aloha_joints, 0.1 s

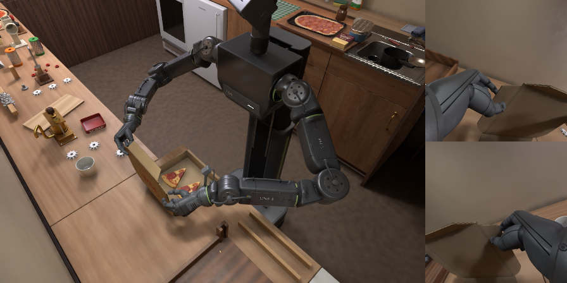R joints 34 50 -39 112 49 -32 89, 568 -115 198, 22 90 -38, 97 -24 -3, 0, tips 13 39 103, 14 48 104, 5 38 53, -9 36 47, -18 35 43. L joints 49 57 -58 109 52 -24 96, 578 125 194, 19 -90 -39, -97 -23 7, 8, tips 13 -24 104, 13 -53 104, 6 -37 62, -8 -34 55, -18 -33 49. Torso joints 759. Base. Camera 803 592 970, -46 -51 -73, -74 67 -1
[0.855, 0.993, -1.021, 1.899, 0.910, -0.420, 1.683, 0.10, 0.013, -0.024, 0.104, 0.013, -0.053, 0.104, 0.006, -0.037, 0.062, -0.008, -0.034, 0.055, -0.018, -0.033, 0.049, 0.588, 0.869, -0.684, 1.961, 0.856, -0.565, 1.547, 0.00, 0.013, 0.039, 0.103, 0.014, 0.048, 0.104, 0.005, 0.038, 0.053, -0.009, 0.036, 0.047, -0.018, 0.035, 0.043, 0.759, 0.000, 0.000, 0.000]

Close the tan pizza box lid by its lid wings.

[0.841, 0.965, -1.002, 1.909, 0.860, -0.453, 1.718, 0.10, 0.013, -0.025, 0.105, 0.013, -0.053, 0.106, 0.005, -0.037, 0.062, -0.009, -0.034, 0.055, -0.018, -0.033, 0.051, 0.585, 0.868, -0.683, 1.960, 0.853, -0.562, 1.548, 0.00, 0.016, 0.065, 0.087, 0.020, 0.019, 0.085, 0.005, 0.038, 0.053, -0.009, 0.035, 0.047, -0.018, 0.035, 0.042, 0.758, 0.000, 0.000, 0.000]
